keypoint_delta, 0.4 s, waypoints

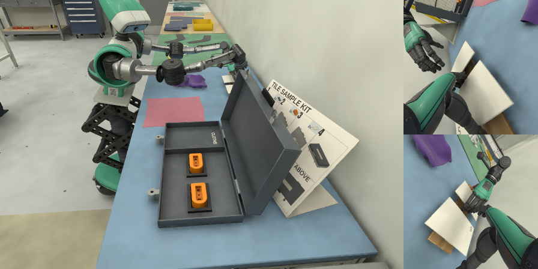R 233 519 1261, 42 91 4, -8 -1 100, 96, tips 15 -27 114, 21 121 114, 4 122 115, -12 123 112, -28 118 91. L 226 595 1437, 42 90 3, -8 0 100, 96, tips 15 23 118, 21 -114 120, 4 -102 125, -13 -103 122, -28 -99 105. Base. Camera 627, 0 58 81, 100 0 0

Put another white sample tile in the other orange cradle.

R500500500t500499499i500500500m500500500r500500500l499501499 L500500501500500495500500504t500487504i500505502m500502501r500500500l500497498 B500500500
